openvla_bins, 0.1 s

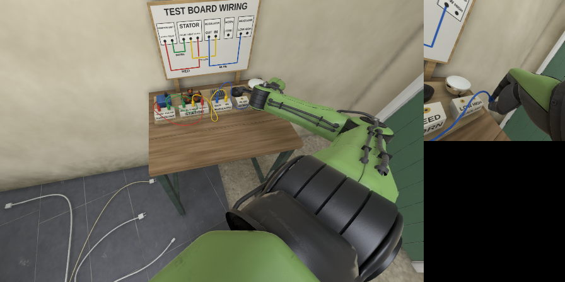R 256 -204 757, 22 16 96, 61 -79 -1, 0, tips 15 37 124, 16 59 126, 7 45 63, -10 43 56. Base. Camera 613, 0 -58 -81

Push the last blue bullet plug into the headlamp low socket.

125 123 131 137 119 143 0 128 128 128 128 128 128 128 128 128 128 128 128 128 128 128
